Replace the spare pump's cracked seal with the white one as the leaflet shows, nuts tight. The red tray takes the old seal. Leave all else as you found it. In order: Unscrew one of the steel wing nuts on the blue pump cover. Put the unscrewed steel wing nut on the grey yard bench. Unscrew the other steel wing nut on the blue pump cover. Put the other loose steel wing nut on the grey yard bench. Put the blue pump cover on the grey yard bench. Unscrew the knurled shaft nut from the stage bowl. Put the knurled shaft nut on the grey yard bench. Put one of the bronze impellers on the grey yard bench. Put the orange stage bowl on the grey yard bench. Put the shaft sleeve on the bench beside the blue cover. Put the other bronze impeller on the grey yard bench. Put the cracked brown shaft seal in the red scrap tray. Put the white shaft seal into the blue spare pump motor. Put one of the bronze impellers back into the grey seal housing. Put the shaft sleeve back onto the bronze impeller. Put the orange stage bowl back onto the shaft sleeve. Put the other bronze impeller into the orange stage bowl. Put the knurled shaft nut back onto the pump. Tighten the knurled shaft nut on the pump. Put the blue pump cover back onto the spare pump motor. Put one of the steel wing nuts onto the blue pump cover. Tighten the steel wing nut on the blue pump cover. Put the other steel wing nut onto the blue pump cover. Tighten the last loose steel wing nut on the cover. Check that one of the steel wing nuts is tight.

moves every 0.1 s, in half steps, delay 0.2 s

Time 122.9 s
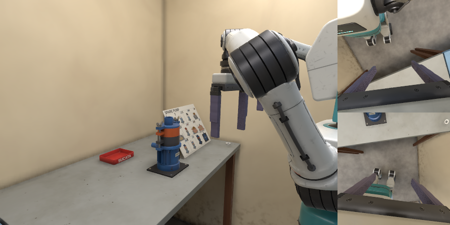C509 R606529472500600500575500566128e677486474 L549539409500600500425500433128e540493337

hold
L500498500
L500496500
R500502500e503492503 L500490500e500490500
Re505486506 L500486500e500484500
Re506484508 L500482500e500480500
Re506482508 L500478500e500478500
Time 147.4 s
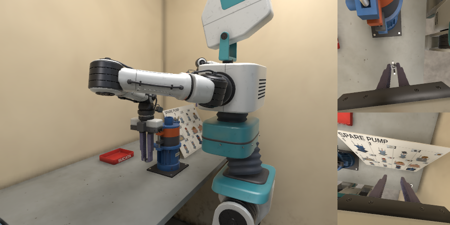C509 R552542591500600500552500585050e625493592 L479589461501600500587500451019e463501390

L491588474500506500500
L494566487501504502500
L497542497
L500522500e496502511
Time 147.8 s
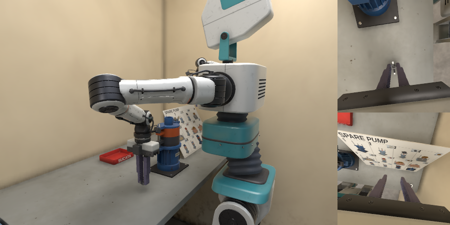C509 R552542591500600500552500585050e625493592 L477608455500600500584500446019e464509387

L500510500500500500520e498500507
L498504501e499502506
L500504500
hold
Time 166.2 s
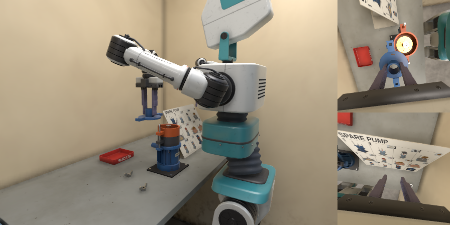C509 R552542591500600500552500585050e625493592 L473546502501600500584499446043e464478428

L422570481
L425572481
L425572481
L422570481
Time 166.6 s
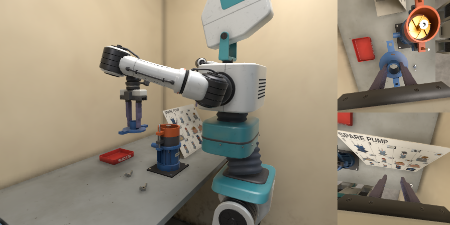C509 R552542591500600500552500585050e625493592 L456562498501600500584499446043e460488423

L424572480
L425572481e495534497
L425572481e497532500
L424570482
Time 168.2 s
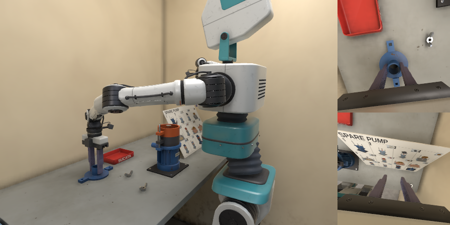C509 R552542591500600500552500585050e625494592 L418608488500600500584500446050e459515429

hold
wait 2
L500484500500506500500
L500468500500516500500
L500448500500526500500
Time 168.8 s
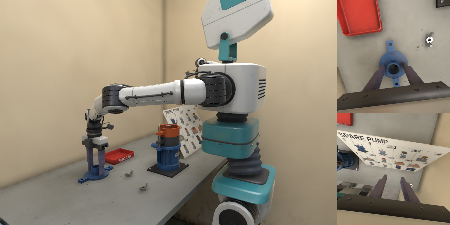C509 R552542591500600500552500585050e625494592 L418608488500600500584500446065e458515429

L503436500500532500478
L510434502499536498500
L521438506499536498500
L540446511500536500500
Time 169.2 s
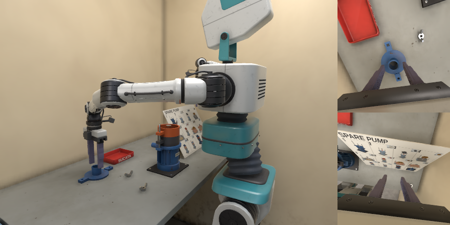C509 R552542591500600500552500585050e625494592 L419594488500600500568500427057e458508426

L554454513500538500500
L560458513499538498500
L560460516499536498500e502470493
L561460518499536498500
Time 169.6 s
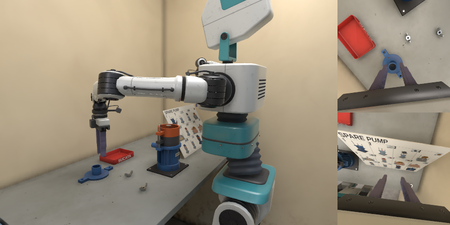C509 R552542591500600500552500585050e625494592 L430583491499600500545500411043e458502422

L562460516499538498500
L562460516499538498500
L561458515502536499500
L561460515502536499500
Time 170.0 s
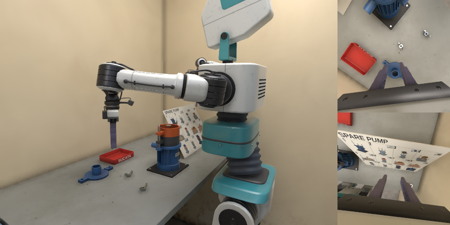C509 R552542591500600500552500585050e625493592 L441575494499600500522500402043e458496421

L560460516499536498500
L561460518499538498500
L561458518499538498500
L563458513499536498500
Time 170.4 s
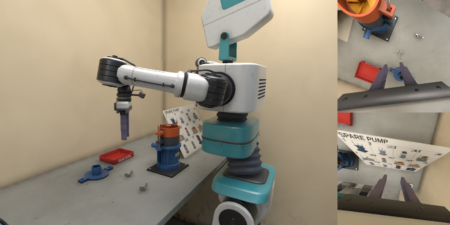C509 R552542591500600500552500585050e625493592 L456565498499600500490500401043e459492423

L561460515500536500500
L562460516500538500500
L562460516499538498500e509474521
L560464516499536498500e510476525
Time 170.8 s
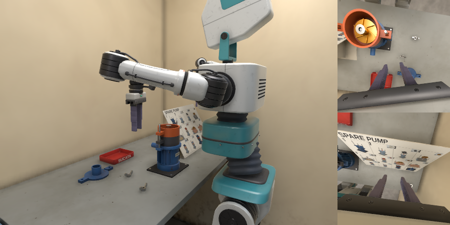C509 R552542591500600500552500585050e625493592 L470556501499600500462500407043e460488427

L562468516499536498500e510482528
L565472517500538500500e511484530
L566478518500538500500e511486532
L569484518500536497500e512490537
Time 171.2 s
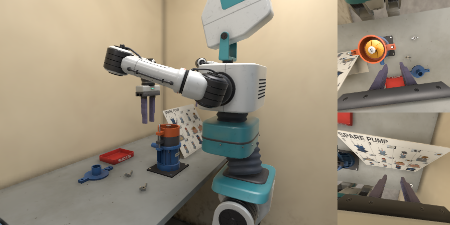C509 R552542591500600500552500585050e625493592 L482549504500600500441499419043e463483433

L568490517500536497500
L561500515500536500500
L553512514500534500500
L530532509500530500500
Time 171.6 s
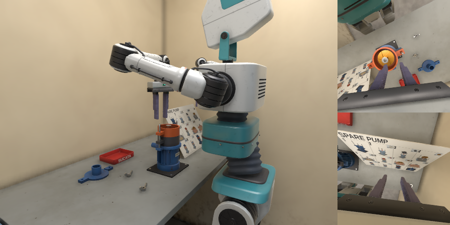C509 R552542591500600500552500585050e625493592 L498547509500600500418500442043e465481441

L510548502500528500500
L502544499500522497500
L500530500502514499500
L498518501500508500500
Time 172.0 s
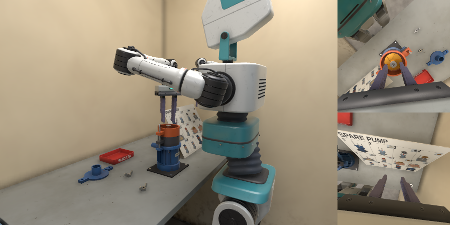C509 R552542591500600500552500585050e625493592 L502555510500600500408500460043e465486445

L500510500500502500460
L500506500500500500460
L500504500500500500460
hold
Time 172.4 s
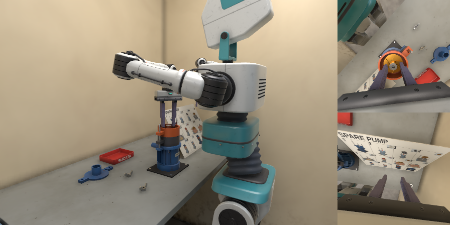C509 R552542591500600500552500585050e625493592 L502558510500600500407500464043e465488445

L500500500500500500467
hold
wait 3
L496500498500454500500
L496500498500406500500e506478498
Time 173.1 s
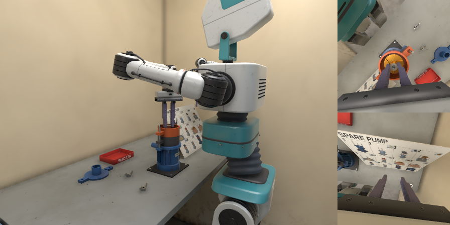C509 R552542591500600500552500585050e625493592 L503558510500600500407500464027e465488445

L497500500500390500500
L497500500500390500500
L497500500500390500500
L497500500500388500500e509474498
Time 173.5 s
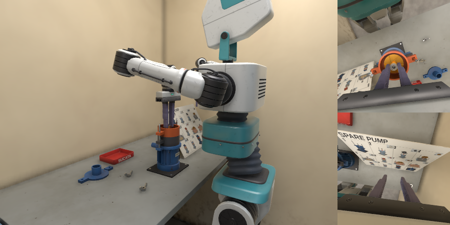C509 R552542591500600500552500585050e625493592 L503558510500600500456500410027e466484444

L497500500498388501500
L497500500498390501500
L497500500500390500500
L497500500500388500500e514470499
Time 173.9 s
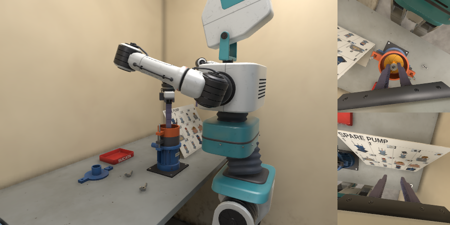C509 R552542591500600500552500585050e625493592 L503558510500600500537500407027e467479444

L497500500500388500500
L497500500498390501500
L496500501498390501500
L496500501500388500500e518468500
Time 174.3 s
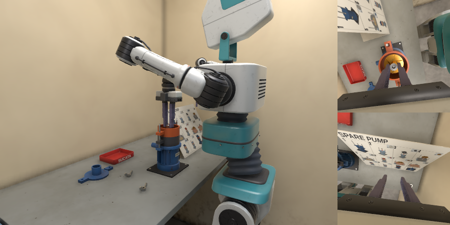C509 R552542591500600500552500585050e625493592 L503558510500600500589500455027e470473444

L496500501500388500500
L496500501500388500500
L496500501500390500500
L496500501500390500500e528462503
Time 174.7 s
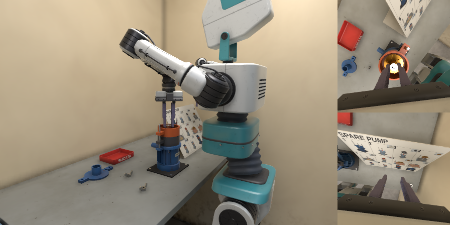C509 R552542591500600500552500585050e625493592 L503558510500600500589500545027e474467444

L496500501501388502500
L496500501500388503500
L496500501498390501500
L496500501498390501500
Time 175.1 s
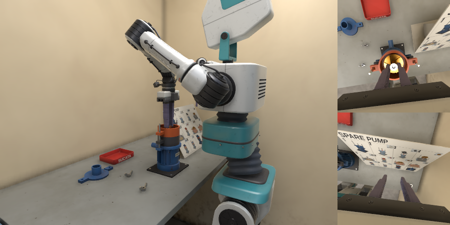C509 R552542591500600500552500585050e625493592 L503558510501600500537500593027e480459445

L494500499498388501500
L494500499498394501510
L494500499498428501500
L494500499498466501500
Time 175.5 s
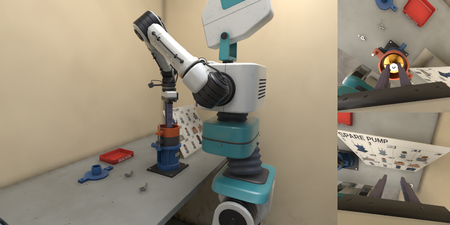C509 R552542591500600500552500585050e625493592 L503558510501600501449500586026e488452446

L494500499498486501500
L500500500498496501500
hold
hold
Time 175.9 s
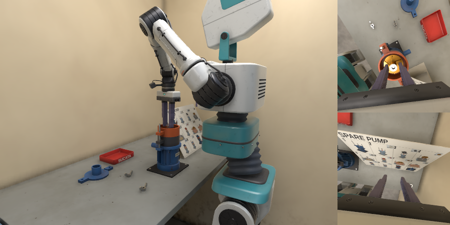C509 R552542591500600500552500585050e625493592 L502558510500600500436500577036e490451447

hold
hold
L500500500500546500500
L500500500500592500500
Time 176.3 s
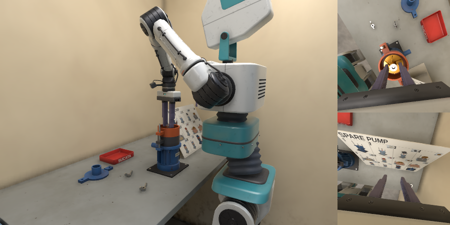C509 R552542591500600500552500585050e625493592 L502558510500600500440500580036e490451447

L497500500500610500500
L500500500500610500500
L500500500500610500500
L500502500500610500500
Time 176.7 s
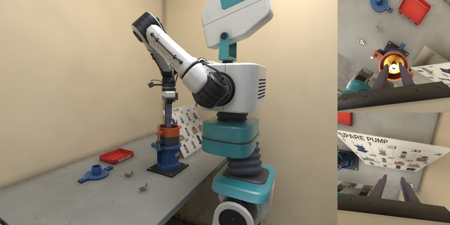C509 R552542591500600500552500585050e625493592 L502558510500600500517500599037e482458445

L500502500500610500500e475530497
L500500500500610500500
L500500500500610500500
L500500500500610500500
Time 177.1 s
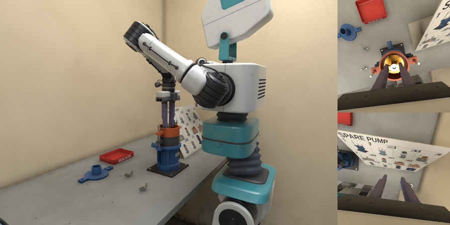C509 R552542591500600500552500585050e625493592 L502558510500600500579500562037e475465444

L500500500500610500500
L500500500500610500500e484526500
L500500500500610500500
L500500500500610500500
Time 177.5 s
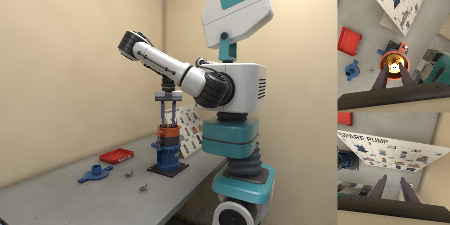C509 R552542591500600500552500585050e625493592 L502558510500600500596500473037e471472444

L502502499500610500500
L500502500500610500500e491522502
L500500500500610500500
L500498500500610500500
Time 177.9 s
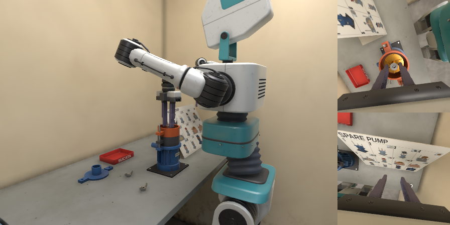C509 R552542591500600500552500585050e625493592 L502558510500600500553500415037e468478444

L500500500500610500500
L500500500498610501500
L500500500498610501500e497516505
L501502502500604500500
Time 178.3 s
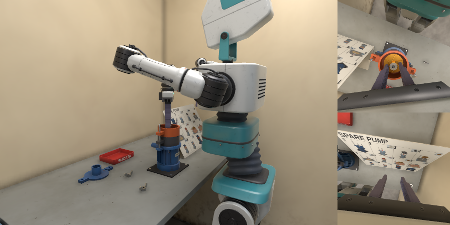C509 R552542591500600500552500585050e625493592 L502558510500600500473500404037e466483444

L500500500500564500500
L500500500500522500500
hold
L500500500500500500463
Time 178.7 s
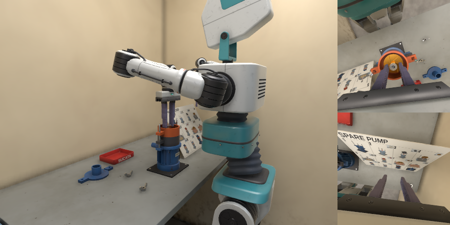C509 R552542591500600500552500585050e625493592 L502558510500600500430500428036e465486444

hold
hold
hold
hold
hold
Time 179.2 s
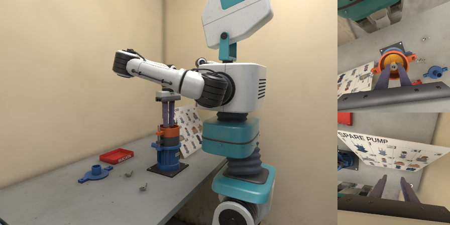C509 R552542591500600500552500585050e625493592 L502558510500600500430500428027e465486444

L499500498498492501500
L499500498498454501500
L499500498500412500500
L499500498500394500500e507474496
L499500498500392500500
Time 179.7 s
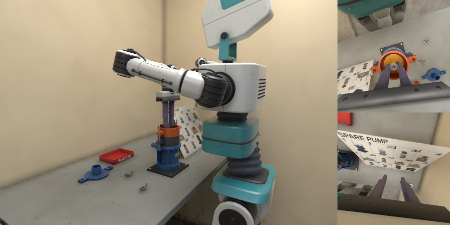C509 R552542591500600500552500585050e625493592 L502558510500600500458500409027e465484444

L499500498500392500500
L499500498500390500500
L498500501500390500500e511474501
L498500501500392500500
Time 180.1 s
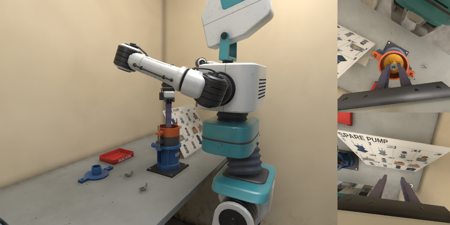C509 R552542591500600500552500585050e625493592 L502558510500600500528500404027e467479444

L498500501500392500500
L498500501500390500500e516470500
L497500503500390500500
L497500503500390500500
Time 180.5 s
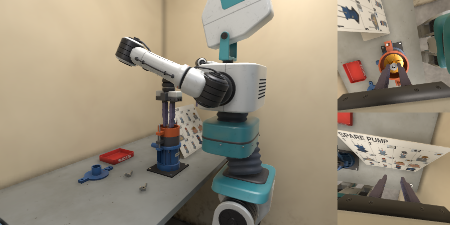C509 R552542591500600500552500585050e625493592 L503557509500600500594500465027e470473444

L497500503500390500500
L497500503500390500500e521466501
L495500504500392500500
L494500502500392500500
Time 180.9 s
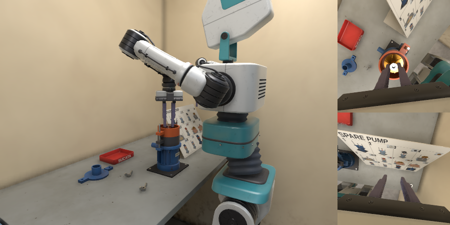C509 R552542591500600500552500585050e625493592 L503557509500600500593500536027e474467444

L494500502501390502500
L494500502501390502500
L494500502500390503500e535460505
L493500501500392503500
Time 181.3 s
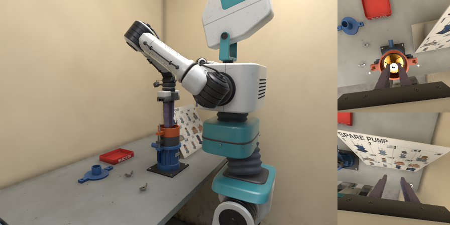C509 R552542591500600500552500585050e625493592 L503557510501600500536500593027e479460445

L493500501500392503500
L494500499500396503510
L494500499498430501509
L493500498498466501500
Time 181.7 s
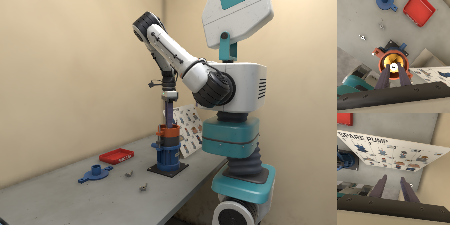C509 R552542591500600500552500585050e625493592 L503557510501600501449500586027e487453446

hold
hold
hold
hold
